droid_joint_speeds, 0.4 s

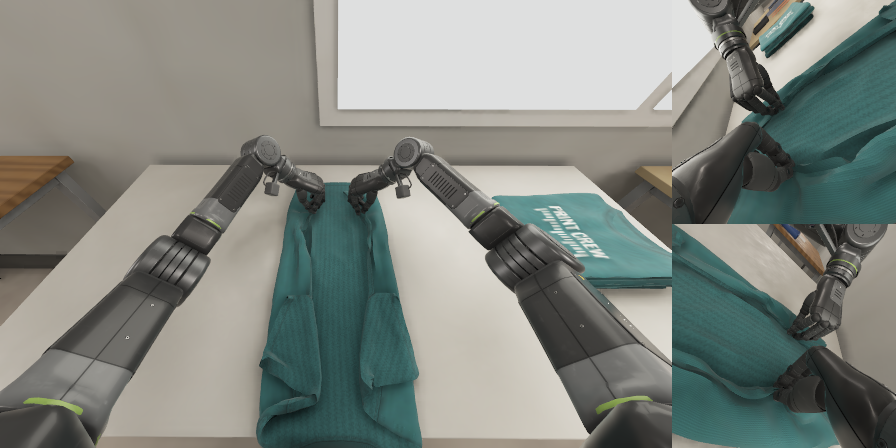R joints 73 19 -57 58 86 -71 -54, 621 -75 820, 6 0 -100, 18 98 1, 0, tips 16 41 125, 22 52 126, 4 52 126, -11 43 120, -28 49 109. L joints 68 12 -40 55 71 -80 -56, 626 67 821, 4 0 -100, -18 98 -1, 0, tips 14 -41 124, 22 -48 125, 6 -49 126, -12 -47 122, -27 -49 109. Torso joints 225. Base. Head 0 42. Camera 131 0 1309, 66 0 -75, 0 -100 0

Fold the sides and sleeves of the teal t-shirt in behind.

[0.00, -0.01, 0.00, 0.00, 0.00, 0.00, 0.00, 1.00, 0.000, 0.000, 0.000, 0.000, 0.000, 0.000, 0.000, 0.000, 0.000, 0.000, 0.000, 0.000, 0.000, 0.000, 0.000, 0.00, -0.01, 0.00, 0.01, -0.01, 0.00, 0.02, 1.00, 0.000, 0.000, 0.000, 0.000, 0.000, 0.000, 0.000, 0.000, 0.000, 0.000, 0.000, 0.000, 0.000, 0.000, 0.000, 0.000, 0.000, 0.000, 0.000, 0.00, 0.00]
